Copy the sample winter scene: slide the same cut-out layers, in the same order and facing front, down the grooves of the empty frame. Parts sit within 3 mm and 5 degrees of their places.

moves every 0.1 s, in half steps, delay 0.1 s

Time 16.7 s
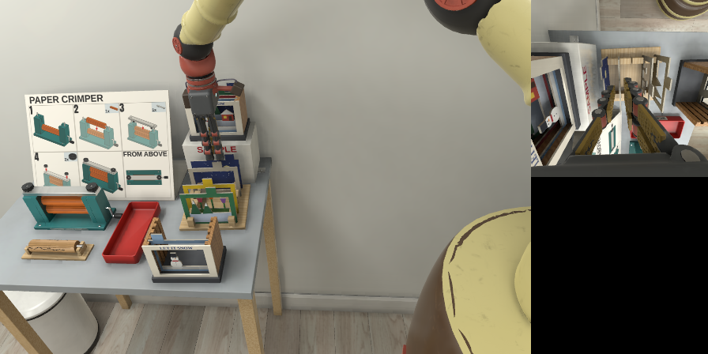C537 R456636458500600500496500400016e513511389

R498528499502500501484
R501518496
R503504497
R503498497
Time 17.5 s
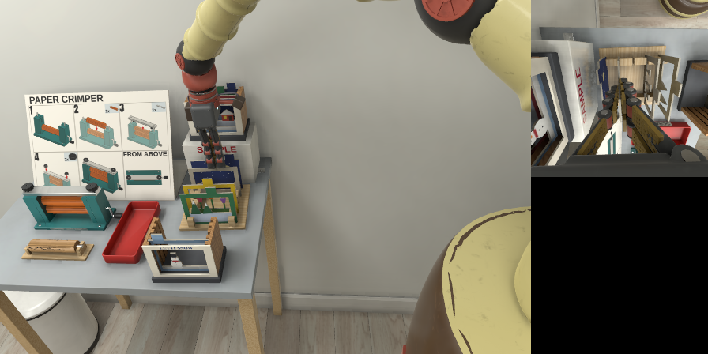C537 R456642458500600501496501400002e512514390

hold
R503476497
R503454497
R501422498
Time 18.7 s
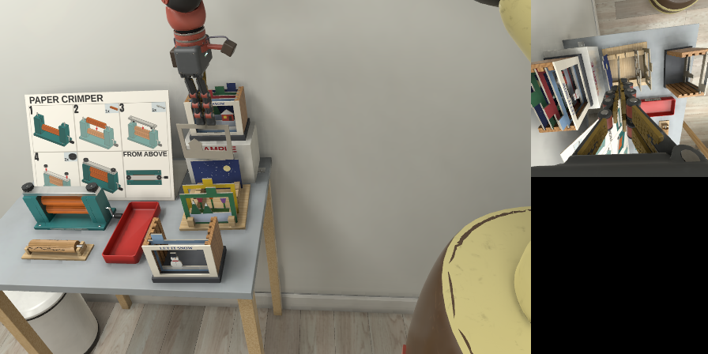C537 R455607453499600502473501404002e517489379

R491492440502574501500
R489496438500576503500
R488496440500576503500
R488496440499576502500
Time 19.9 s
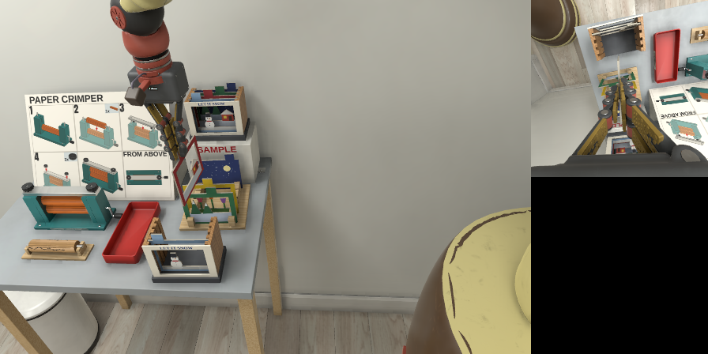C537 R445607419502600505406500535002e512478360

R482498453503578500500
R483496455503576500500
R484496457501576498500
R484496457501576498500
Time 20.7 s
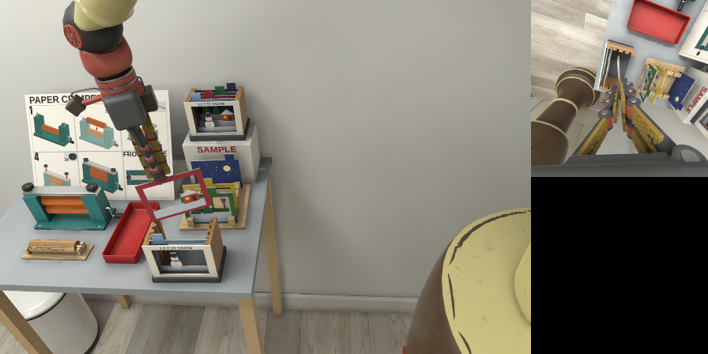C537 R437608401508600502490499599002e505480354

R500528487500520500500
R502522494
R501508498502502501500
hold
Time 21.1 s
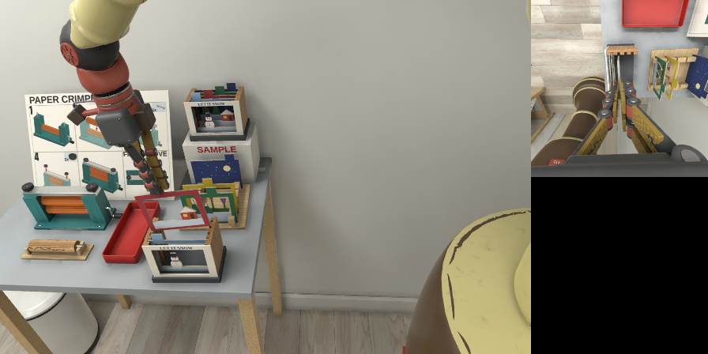C537 R436613399509600500505499600002e504482354

hold
hold
R500498497499502502500
R498500496
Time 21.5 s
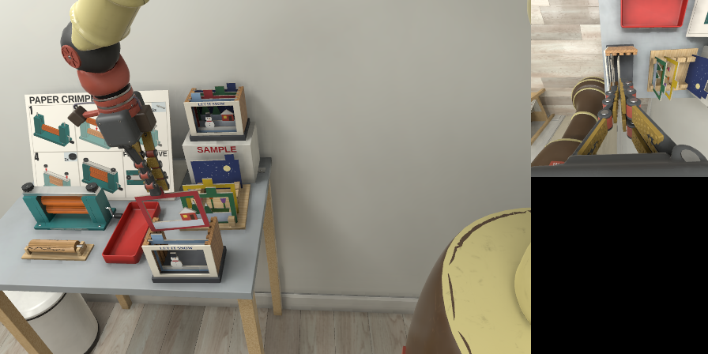C537 R436613399509600501505499600002e504483354

R500502497499502502500
R500506497
R498510499
R497514497
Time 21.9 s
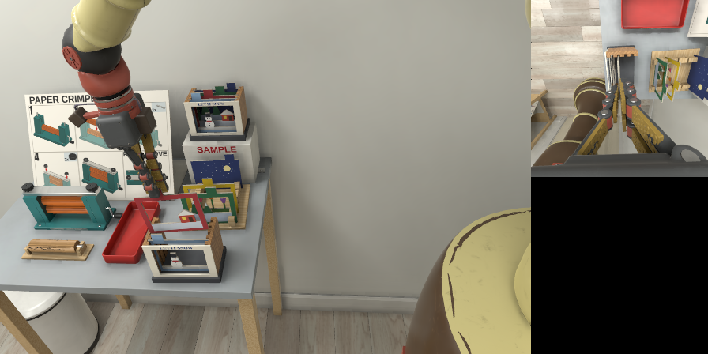C537 R436615399508600500507500600002e503484355

R503516497500500506500
R511520496499500510500
R515536497501500514500
R517556496501500511500
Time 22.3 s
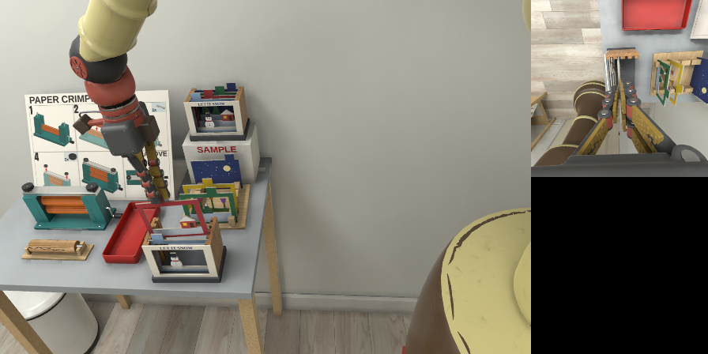C537 R437621399502600500507500600002e504484356

R511572496
R505576497500500503500
R503566497
R503548497
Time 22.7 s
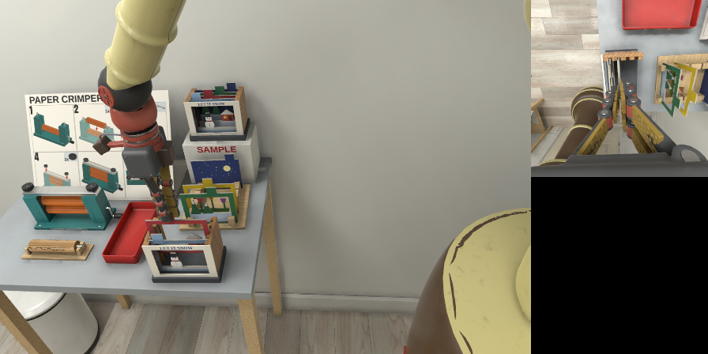C537 R438635399500600500506500600002e501492359

R503526497
R503512497500500500510
R503502497500500500504
hold
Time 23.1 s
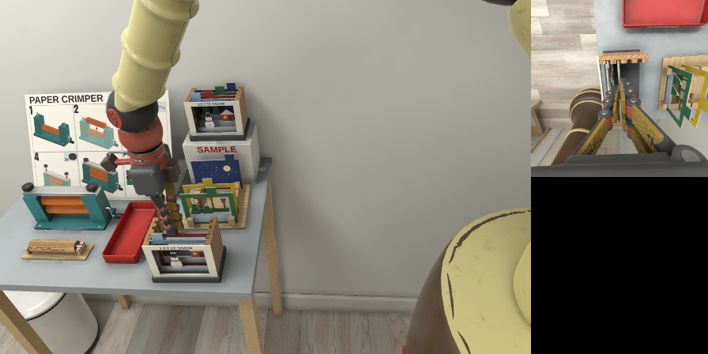C537 R438641399500600500506500600002e500495359

hold
hold
hold
hold
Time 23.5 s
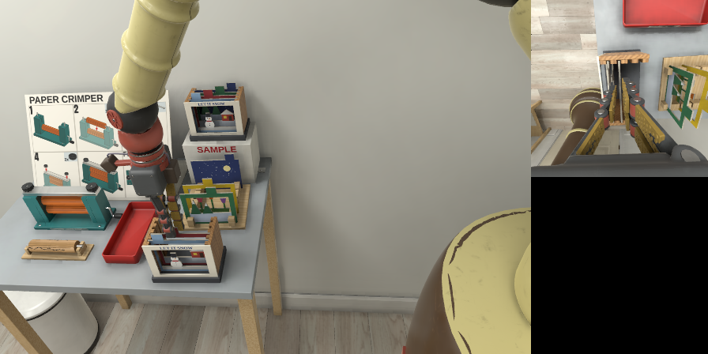C537 R438641399500600500506500600010e500495359

hold
R503478497
R503460500499500502506
R506448508492498506500
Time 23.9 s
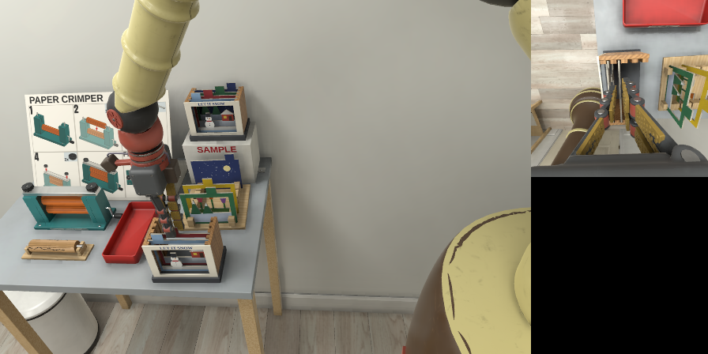C537 R438639399499600500506500600010e501493359

R517450517481496510500
R527466536469492524500
R536486554459488539500
R541496569464490556500
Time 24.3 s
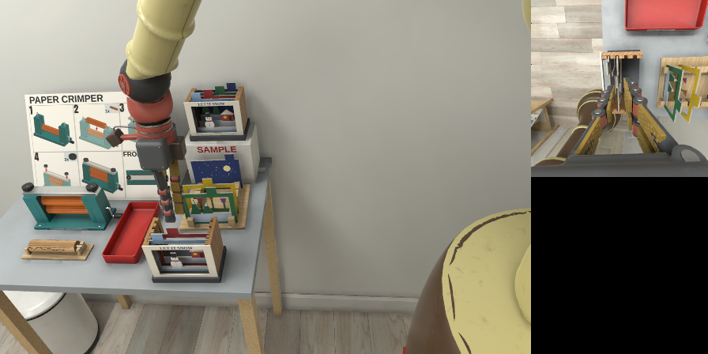C537 R442631404488598484501516599016e511491370

R542494574477498567500
R542494572496508570500
R540492568514514567500
R540494565531522557500
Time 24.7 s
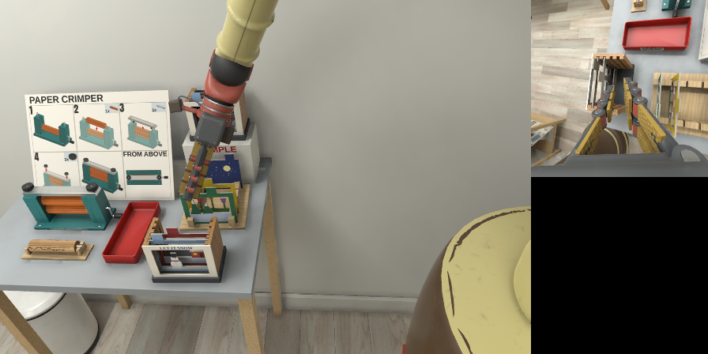C537 R450631420447580473490526596016e528495383

R538498563541528545500e553514505
R531510547534524528500
R519522527521516512500
R507522511509508505500
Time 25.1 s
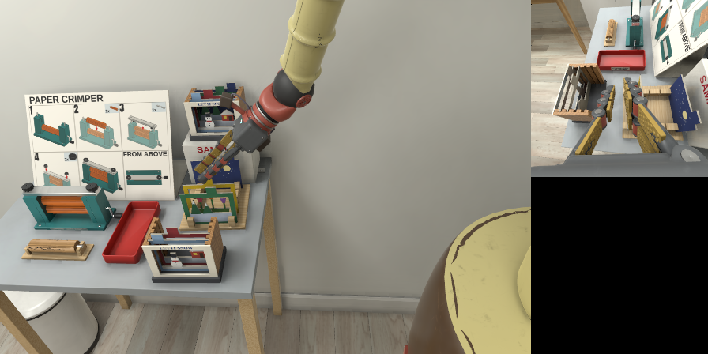C537 R457631431424565500502502600016e536498383

R503512503
hold
hold
hold
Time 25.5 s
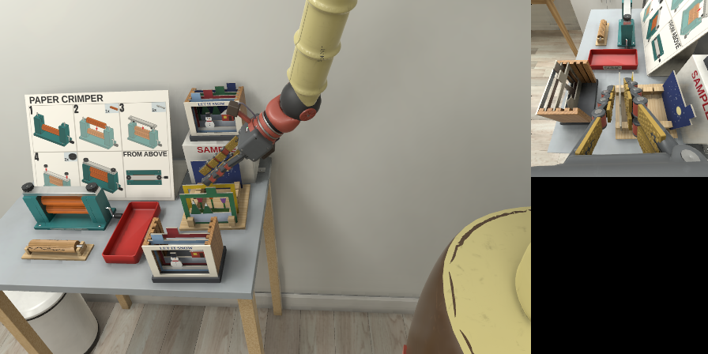C537 R457634433423564503504499600016e537499384

hold
hold
hold
R500506497
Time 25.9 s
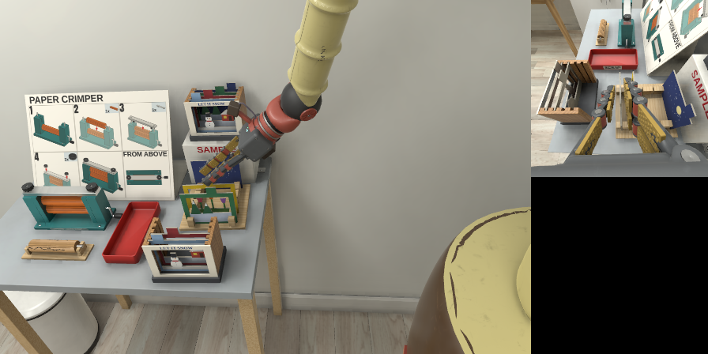C537 R457634432424564503504499600016e537499384

R501516498
R501526498
R501528498502500501500
R501524498
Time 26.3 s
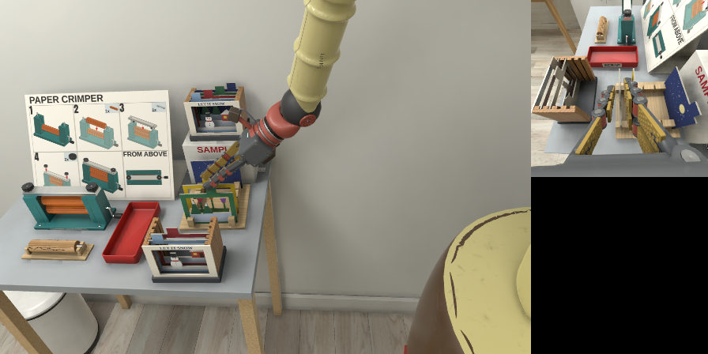C537 R457640433423564503504499600016e536504385

R503518497502502501484
R501508498
R503500497500500500500
R501496498
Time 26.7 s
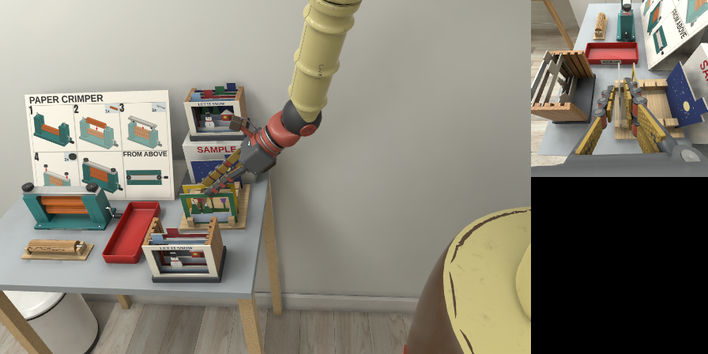C537 R457643433423564504504499600010e535506386

hold
hold
hold
hold
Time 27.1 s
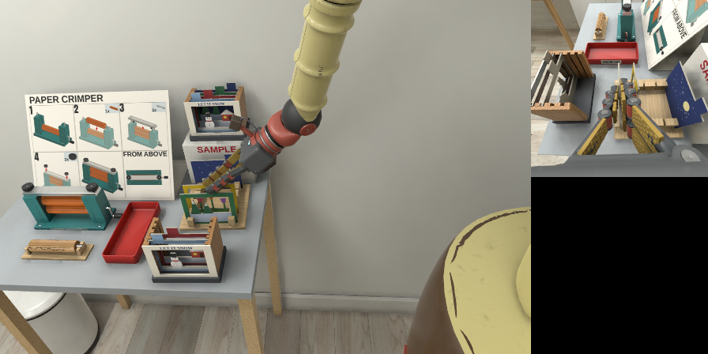C537 R457643433423564504504499600002e535506386

hold
R501476496
R501452496
R501418498
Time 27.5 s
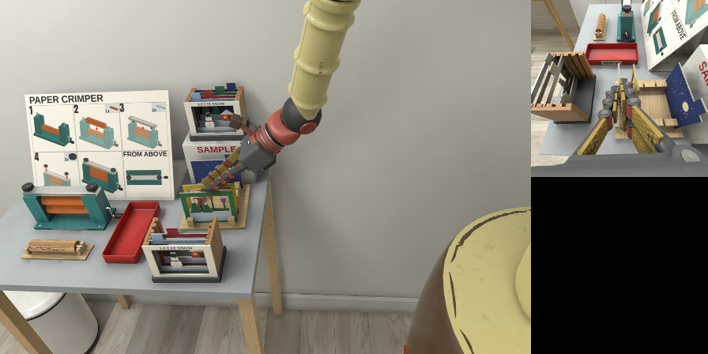C537 R457638433423564504504499600002e536503385

R503398497
R501386498
R499390492
R492404469500500503500
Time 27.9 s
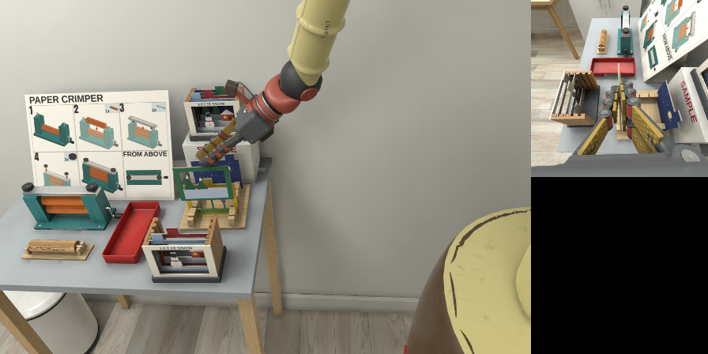C537 R457617432423564504505499600002e540486377

R485422440500500506500
R478454411499500507500
R474482394499500510500
R475504396499500510500
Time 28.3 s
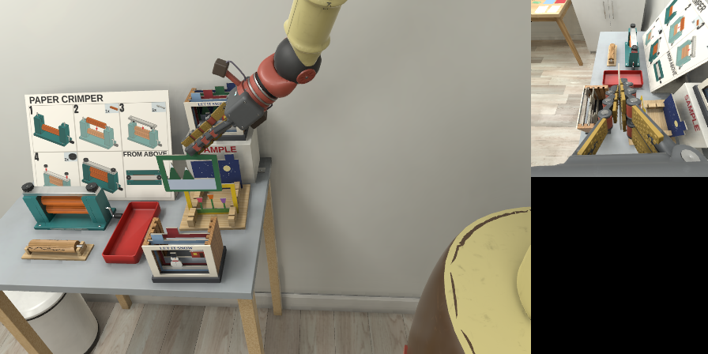C537 R453607416420560505505499600002e540477365

R479514410501500508500
R488524443
R498532472
R501522490
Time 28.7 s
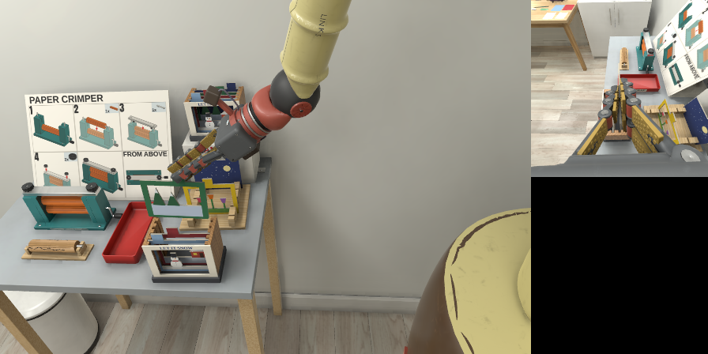C537 R449612403418557506506498600002e537480361

R503508497
R501498498
hold
hold
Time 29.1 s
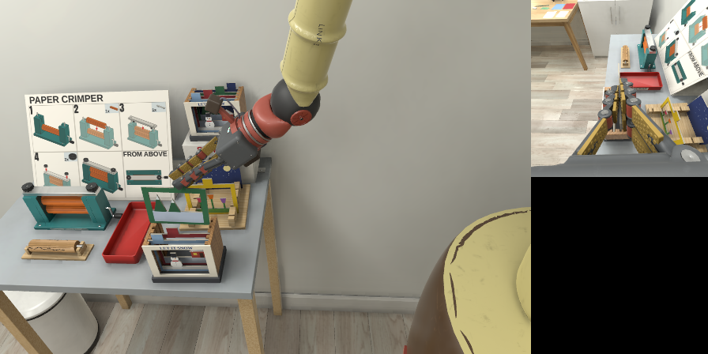C537 R449614403418557505505499600002e537481361

hold
R501502498499502502500
R504508498
R507514498
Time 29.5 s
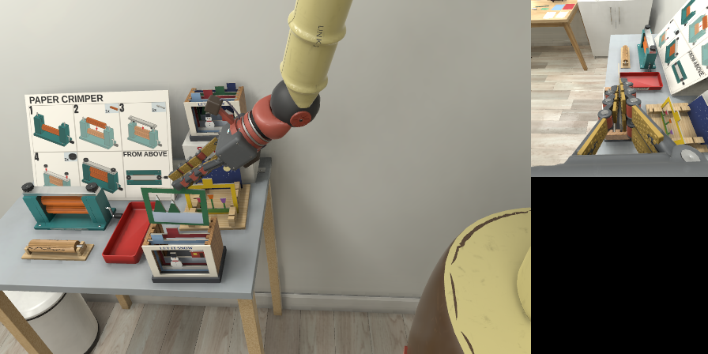C537 R449615403418557505506499600002e536482362

R507514498
R501516496500500497500
R494520498499500492500
R488538498499500489500
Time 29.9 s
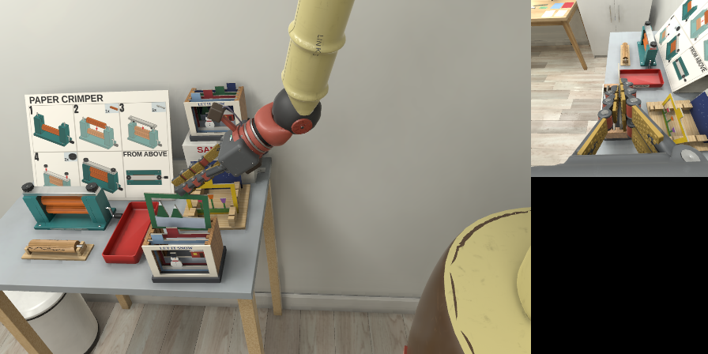C537 R449619403420559505506500600002e535485363

R488556498499500489500
R493572496
R498574496
R503564497
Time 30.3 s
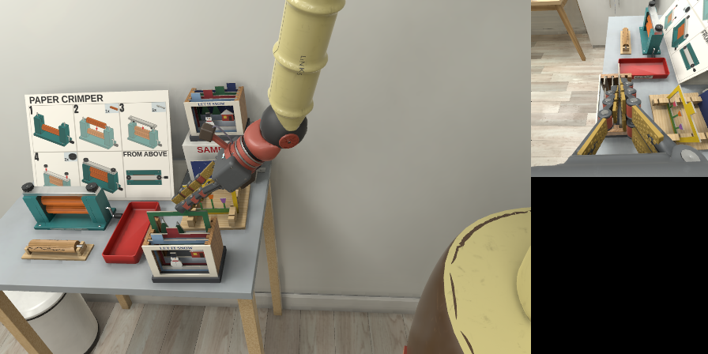C537 R447634403423564505506500600002e529494367

R504546498
R504528495
R501512496501502498510
R501502496501500498504
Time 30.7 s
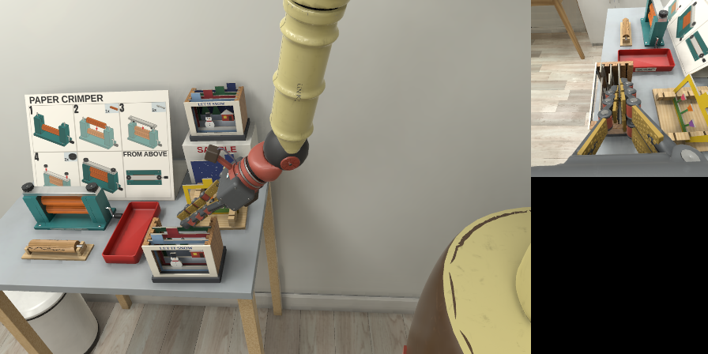C537 R447641403423563505506499600002e527501369

R503498497500500500500
hold
hold
hold
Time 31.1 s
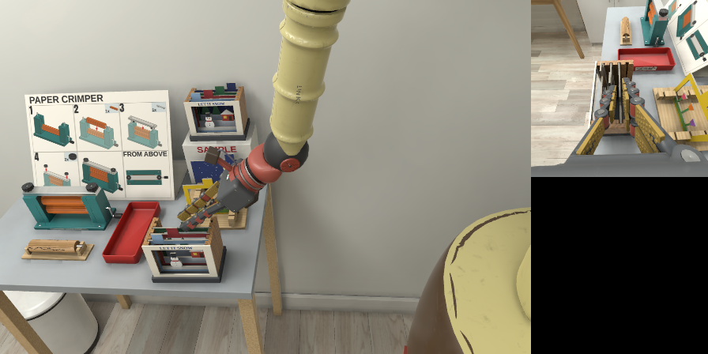C537 R447642403423563505506500600010e527501369

hold
hold
hold
R501476498
R502456501500500500506
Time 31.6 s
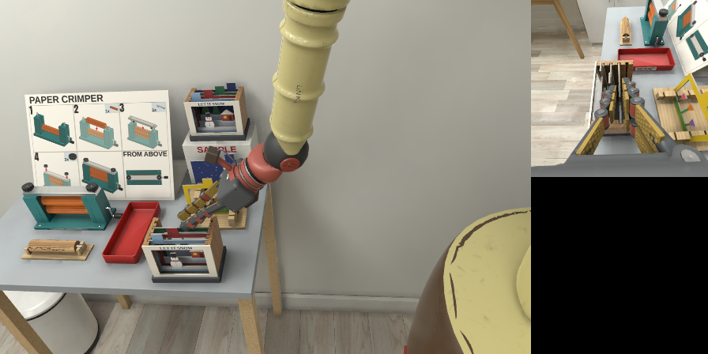C537 R447640403423563505506500600010e528500369

R507440519
R515442541500500497500
R522462573501498496500
R527484596501498496500
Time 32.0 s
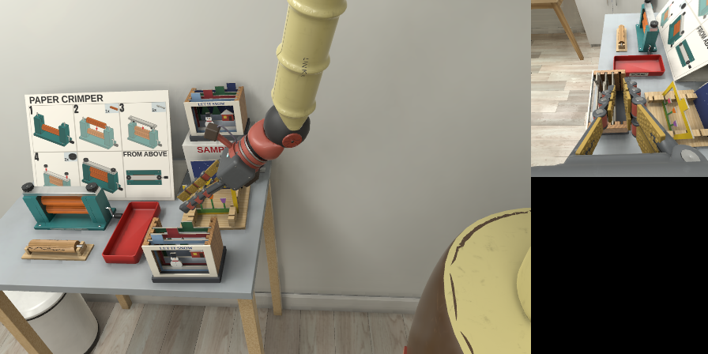C537 R450630412424564505506499600016e532492370

R530498604498498496500
R530498604498498496500
R532496602501500496500
R531494599502500494500
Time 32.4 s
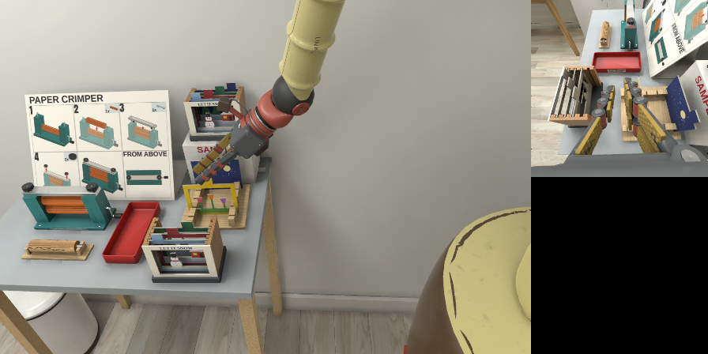C537 R457630437426567504505500600016e536496382

R531494599
R531496599501500496500
R531498599501500496500
R530498595501500496500
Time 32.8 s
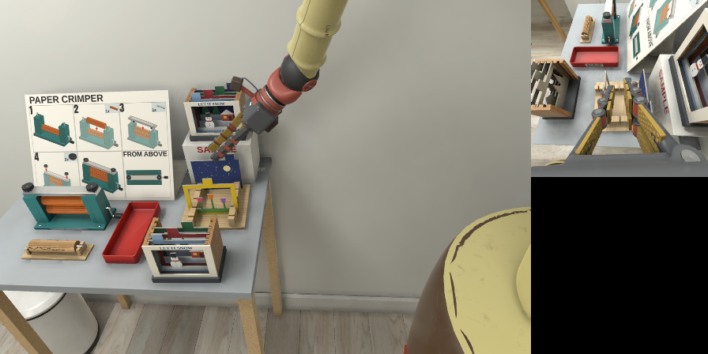C537 R462630456428569503504499600016e540501393

R521510565501500496500
R511520533
R505516509
R503504500
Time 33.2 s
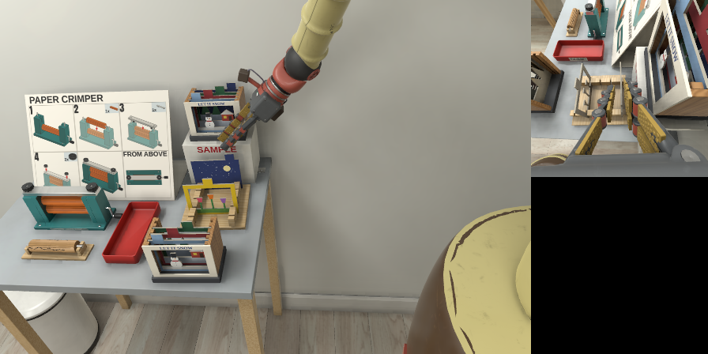C537 R465634466429571503503500600016e542507398

R501496498
hold
hold
R503506497
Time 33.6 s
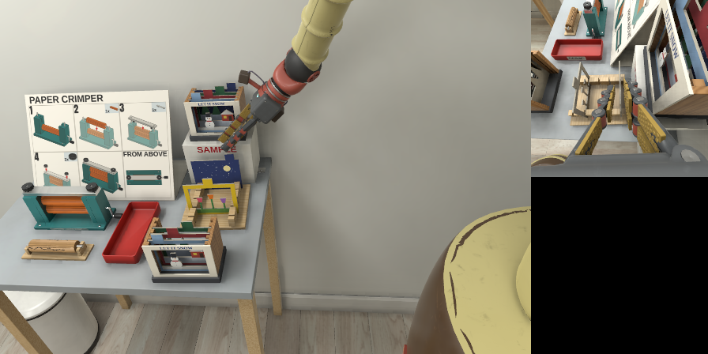C537 R465634466429571503504499600016e542507398

R503516497
R503526497
R504526498
R504522498
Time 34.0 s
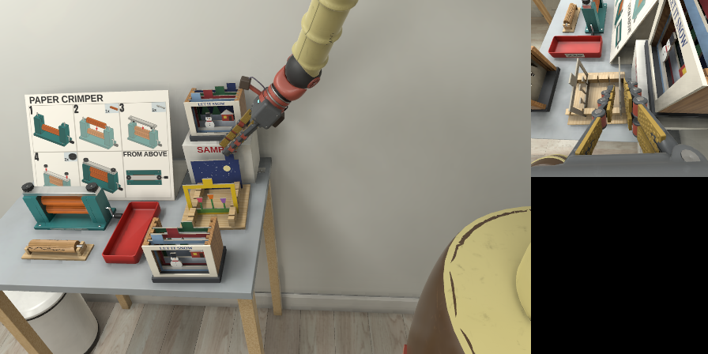C537 R465639466429571503504499600016e541511400

R503516497502502501484
R503510497
hold
R501496498500500500500
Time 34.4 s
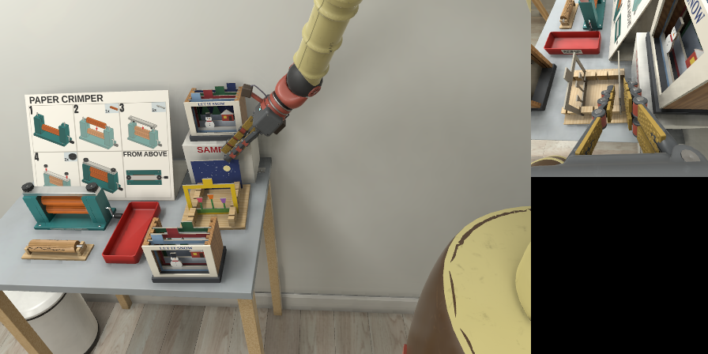C537 R465643466429570504505499600012e541514400

hold
hold
hold
hold
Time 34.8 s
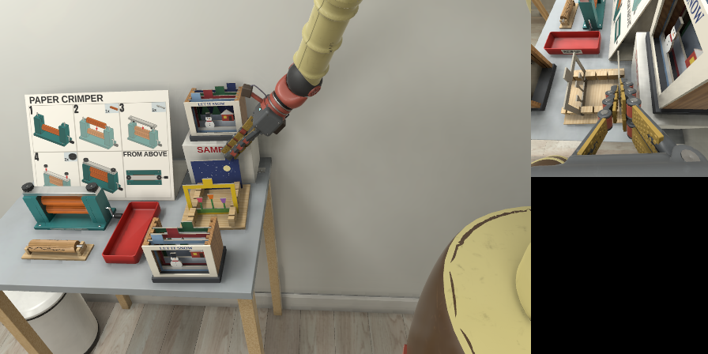C537 R465643466429571504504499600002e541514400

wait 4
R501494496
hold
hold
hold
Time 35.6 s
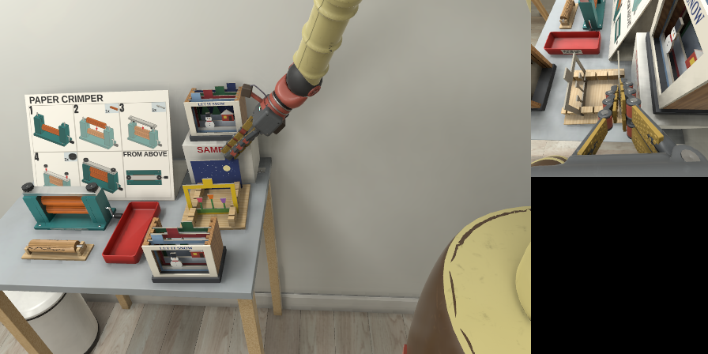C537 R465642466429571504505499600002e541513400

R503478497
R501454498
R501424498
R501404496
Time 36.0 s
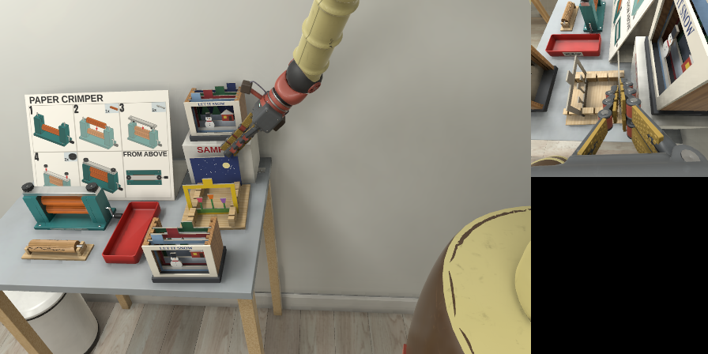C537 R465637466429570504505499600002e542507398

R501394496
R500394494
R498402477
R495414456
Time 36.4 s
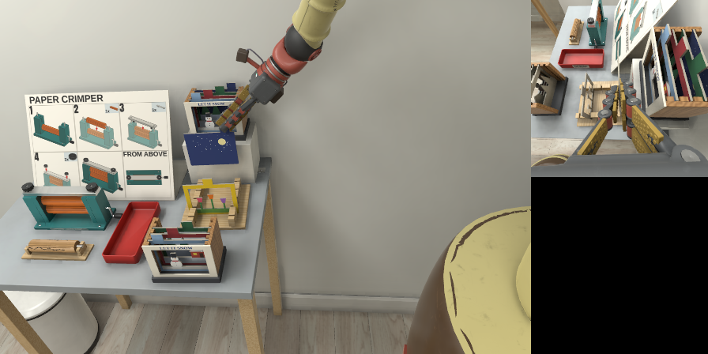C537 R465616465429570504505498600002e544492391

R489444426500500503500
R485474403500500506500
R483496389
R485498391499500504500
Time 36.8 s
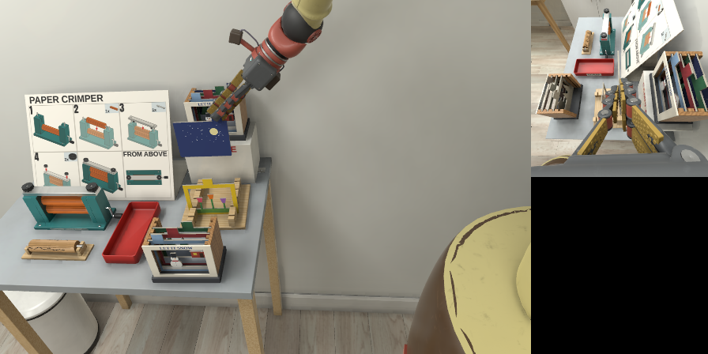C537 R463607449428569505506498600002e544481380

R484498392498500506500
R486498392498498506500
R486500392500498506500
R485500393500500506500
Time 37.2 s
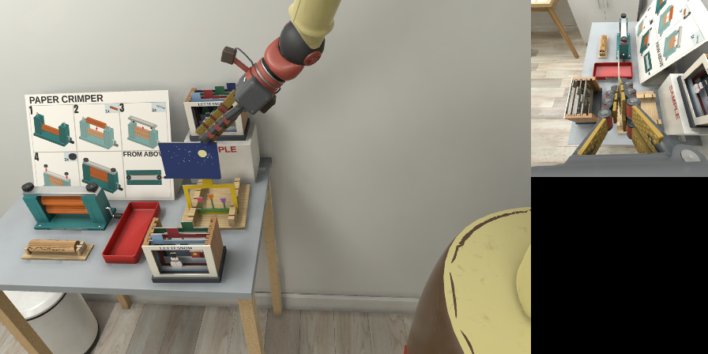C537 R459607427425566505506499600002e543476369

R487506400499500504500
R488512414499500504500
R493524447
R498530477
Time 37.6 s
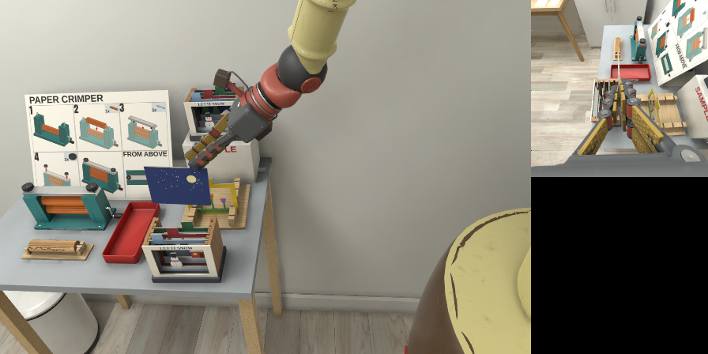C537 R456609408423564506507499600002e541476361

R501522496
R503510497
hold
hold
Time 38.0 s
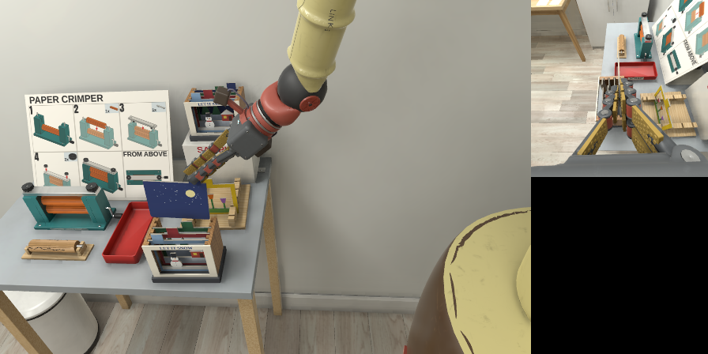C537 R456614407423564505506499600002e540478362

hold
hold
R503504500
R504512501
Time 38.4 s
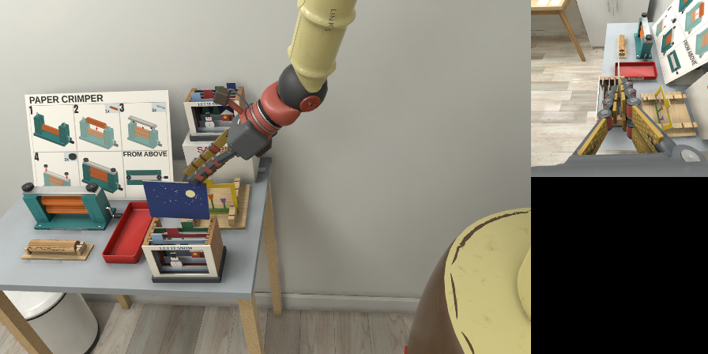C537 R456614407423564505506499600002e540479362

R507516498
R507514498
R501514496501502496500
R495518496501502490500
